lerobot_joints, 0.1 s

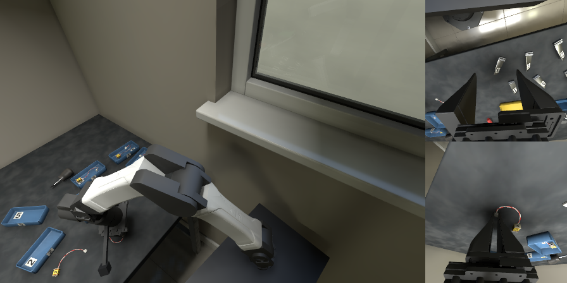R joints 37 41 85 50 110 76, 417 -53 817, 26 -22 -94, 64 77 -1, 7. L joints -8 -3 118 64 89 -7, 271 333 929, 2 -1 -100, -2 100 -1, 75. Camera 12 -58 1510, 51 -51 -70, -71 -71 0
{"right_j1.pos": 36.9, "right_j2.pos": 40.6, "right_j3.pos": 85.2, "right_j4.pos": 49.8, "right_j5.pos": 109.6, "right_j6.pos": 75.7, "right_grip.pos": 9, "left_j1.pos": -7.9, "left_j2.pos": -3.1, "left_j3.pos": 118.1, "left_j4.pos": 64.0, "left_j5.pos": 89.4, "left_j6.pos": -6.9, "left_grip.pos": 100}

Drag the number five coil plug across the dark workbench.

{"right_j1.pos": 37.8, "right_j2.pos": 40.6, "right_j3.pos": 86.1, "right_j4.pos": 49.6, "right_j5.pos": 110.0, "right_j6.pos": 78.5, "right_grip.pos": 3, "left_j1.pos": -7.9, "left_j2.pos": -3.1, "left_j3.pos": 118.1, "left_j4.pos": 64.0, "left_j5.pos": 89.4, "left_j6.pos": -6.9, "left_grip.pos": 100}
